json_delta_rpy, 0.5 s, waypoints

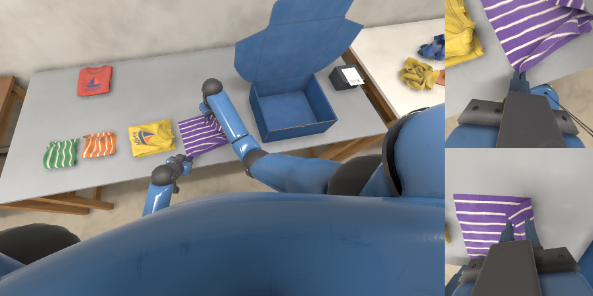R 581 -57 855, 14 6 -99, 35 -94 0, 26. L 387 88 828, 49 -26 -83, -47 -88 0, 2. Base. Camera 88 -12 1594, 39 -8 -92, -20 -98 0

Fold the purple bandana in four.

{"right": {"position": {"x": 22.7, "y": 12.4, "z": -21.5}, "rotation": {"roll": -2.9, "pitch": 7.3, "yaw": -1.6}}, "left": {"position": {"x": 0.2, "y": 0.0, "z": 0.3}, "rotation": {"roll": 0.0, "pitch": 0.0, "yaw": -0.1}, "grip": 0.03}}
